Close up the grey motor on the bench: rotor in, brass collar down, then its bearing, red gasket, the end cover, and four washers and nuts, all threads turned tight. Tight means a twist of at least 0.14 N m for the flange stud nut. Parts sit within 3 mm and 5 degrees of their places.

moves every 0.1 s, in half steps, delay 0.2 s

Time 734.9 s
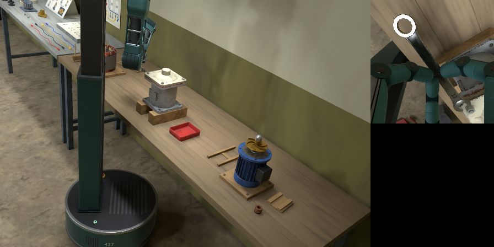C531 R457689708505600503591497459008t500492636i518510637m493504636e461653637

R505498504503508498500
R505500504503508498500
R504500502503506498500
R504498502502506496500
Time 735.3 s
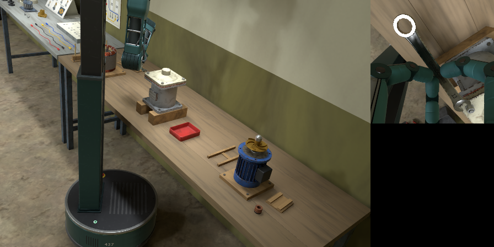C531 R458688708507600505589496454008t500492636i518510637m493504636e460653636

R504498502502506496500
R505500504503506498500
R505500504503506498500
R507500502503506498500
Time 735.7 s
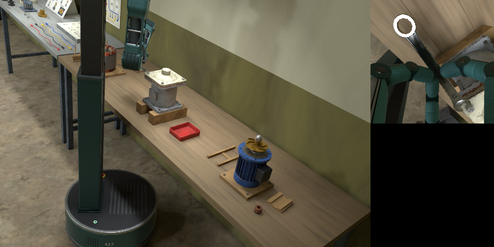C531 R459688709509599506586495450008t500492636i518510637m493504636e461652635

R504498502503506498500
R504498499502506499500
R506500495502504499500
R508500494
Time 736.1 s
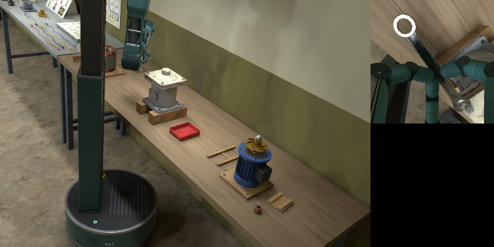C531 R460688710511599508584495446008t500492636i518510637m493504636e460652634

R506500495
hold
hold
hold
